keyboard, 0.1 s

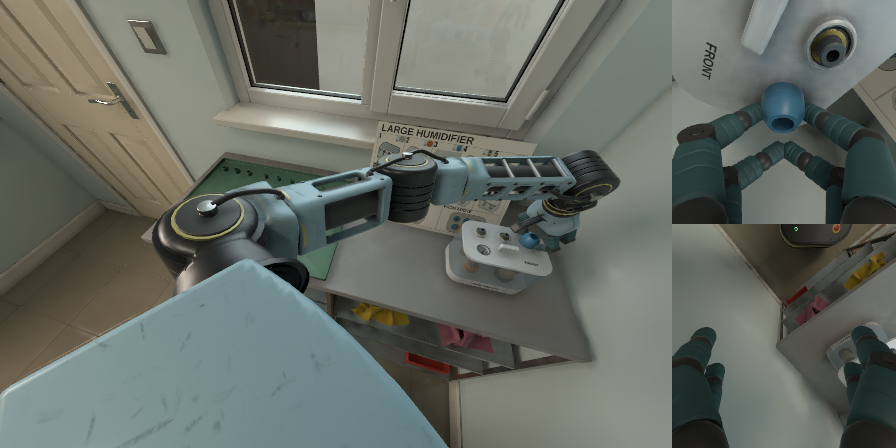R 422 270 -13, 0 100 0, -59 0 81, 112, tips 19 -66 131, 19 66 131, -19 66 131, -19 -66 131. L 497 453 317, 39 91 10, -25 0 97, 27, tips 19 21 130, 19 -23 131, -19 -5 125, -19 5 126. Base. Head 54 52. Camera 604, 0 79 62, 100 0 0

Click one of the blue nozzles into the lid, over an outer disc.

L> a1 r1 s1 x15 thumb 0 13 7 index 0 -16 14 middle 0 -10 8 ring 0 10 8
